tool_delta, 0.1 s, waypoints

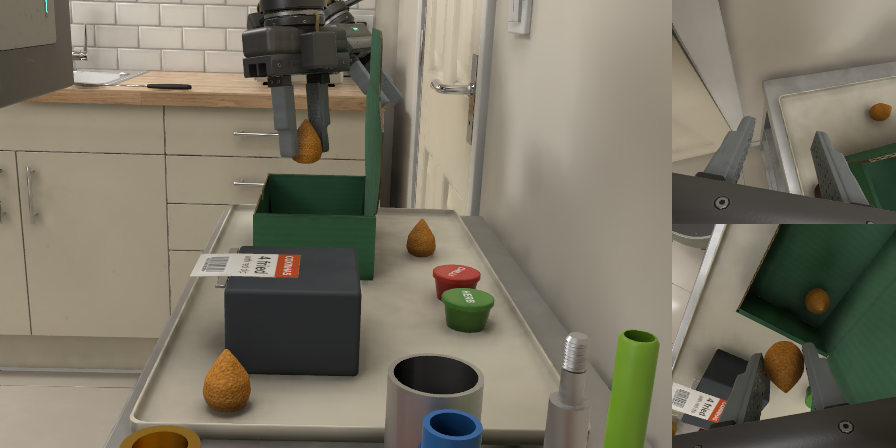R -30 143 823, 10 99 -10, 71 0 70, 34. L 78 126 1141, 61 74 -27, -40 0 -92, 52. Base. Camera 1147, 1 27 96, 100 -3 0

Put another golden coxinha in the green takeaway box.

R533529544500501502499 L501500500500500499500 B500500500
